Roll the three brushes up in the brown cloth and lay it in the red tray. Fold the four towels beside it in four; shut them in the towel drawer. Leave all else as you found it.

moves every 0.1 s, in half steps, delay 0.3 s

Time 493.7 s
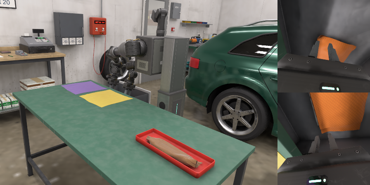C519 R479667712480597484570526566028e510572776 L440672756486597482571523567029e448571718

R516478517508500490500 L492498537507500494500
R511482514507500492500 L492500528505500495500
R506490509 L496500519
R503494503 L498500511
hold
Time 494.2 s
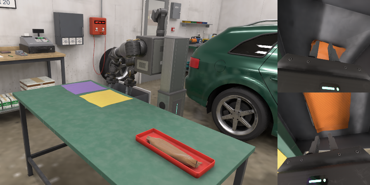C519 R483661716487599490572516568028e507566775 L438671764491599487572515568029e453573719

hold
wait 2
R500492500e497488497 L500492500e491488498
R500476500e497474497 L500476500e491474498
R500458500e498458498 L498458500e489456496
R500450500e500454500 L500450498e489450498
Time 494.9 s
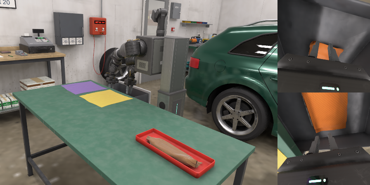C519 R483660717488599492572514568028e507564775 L437671766492599487572514568029e457575721

R500456500e500458500 L502456498e493456497
R500460500e500462498 L502460500e498460498
R500464500e500464498 L500464500e500464498
R500464500e500466498 L500464500e500464498
R500466500e500466498 L500466500e502466500
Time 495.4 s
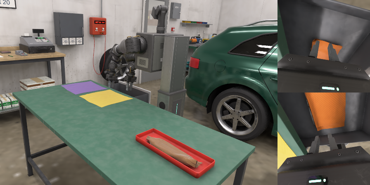C519 R483651717488599492572514568028e507555775 L437662766492599488572514568029e455565720

R500466500e500466498 L500464500e502464498
R500464500e500464498 L500462500e500464498
R500464500e500466498 L500464500e500464498
R500466500e500468498 L500468500e503466497
R502476500e502474498 L500476500e512478499
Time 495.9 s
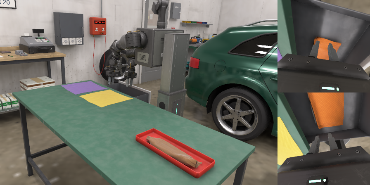C519 R483642717488599492572514568028e507545775 L437653766492599488572514568029e455555720

Re502486498 Le512490499
hold
hold
hold
hold
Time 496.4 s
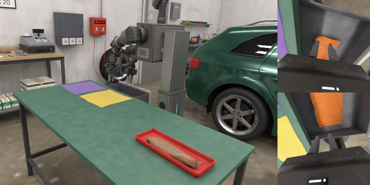C519 R483636717488599492572514568028e507540775 L437647766492599488572514568029e456550721

R500498502500504498500 L499496496500498500500
R501496506500510498500 L499490494502494500500
R501494512500520498500 L498480490502488500500
R499492516500528498500 L497472486502484500500
R500490520499536496500 L495462478502478500500
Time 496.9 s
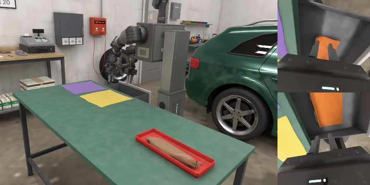C519 R483636717489599492573514567028e507540775 L437647765492599488571514569029e454549720

R501490522497540497500 L496454470502472500500
R503490524497542497500 L493446467504466499500
R501490524497542497500 L494446462503464497500e425454457
R501488524499542496500 L493452459503462497500e431456456
R501488524499542496500 L495460456503462497500e439458454
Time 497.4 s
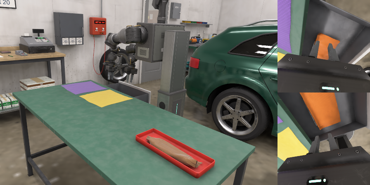C519 R484634722489599493589513545028e509539779 L436639761495599489558513580029e439540714

R503488524497542497500 L494472454504462499500e444470457
R503490524497542497500 L494480454504462499500e447482452
R503490524499542496500 L496486452504462499500e449494452
R501488524499542496500 L496486452503462497500e453488453
R501488524497542497500 L495490448503462497500e456484450
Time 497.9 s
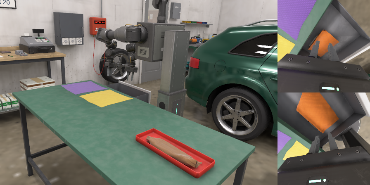C519 R484632728490599495599510511028e512538783 L435629751499600492530508595029e423532703

R501490524497542497500 L496490446503462497500e458486446
R503490524497542497500 L498490445504464499500e459492441
R503490524499542496500 L498490443504464499500
R503490524499542496500 L497494439504462499500
R503490522497540497500 L497496437503462497500
